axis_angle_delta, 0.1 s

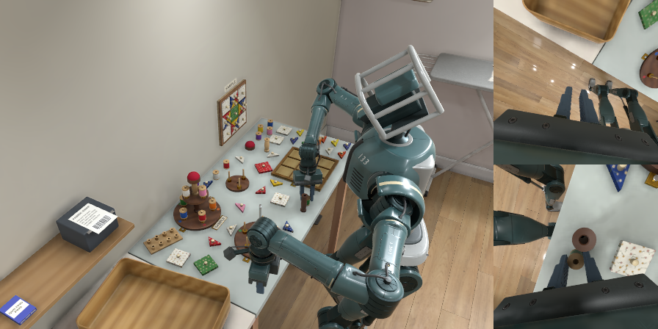R 273 -185 33, -5 20 -98, 97 23 -1, 28. L 390 429 246, 0 0 -100, -9 -100 0, 15. Base. Camera 316 1167 1241, 12 -78 -61, -99 -14 -1

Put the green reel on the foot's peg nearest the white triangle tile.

right position: 0.0 0.0 0.7; gripper: 0.1
left position: 0.0 0.0 0.0
base: 0.0 0.0 0.0
